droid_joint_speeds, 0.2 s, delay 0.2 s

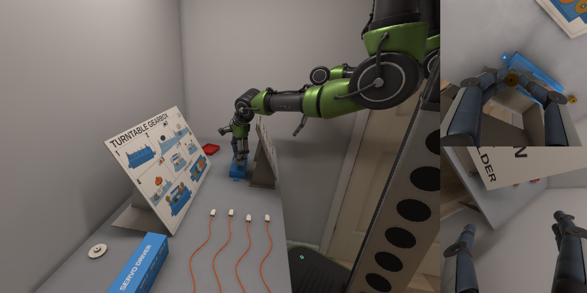R joints -15 -31 119 0 -83 0, 356 -147 182, 68 19 -71, 68 18 71, 126, tips 0 -75 146, 12 74 147, -12 74 147. L joints -6 -17 97 21 -45 146, 400 160 93, -1 0 -100, 87 -49 0, 14, tips 0 15 145, 12 -16 147, -12 -16 146. Torso joints 837. Base. Camera -22 749 443, 61 -69 -39, -75 -66 1

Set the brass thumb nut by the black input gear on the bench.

[0.00, 0.00, 0.00, 0.00, 0.00, 0.00, 0.00, 0.000, 0.000, 0.000, 0.000, 0.000, 0.000, 0.000, 0.000, 0.000, 0.00, 0.00, 0.01, 0.00, -0.01, 0.00, 1.00, 0.000, 0.000, 0.000, 0.000, 0.000, 0.000, 0.000, 0.000, 0.000, 0.000, 0.000, 0.000, 0.00]
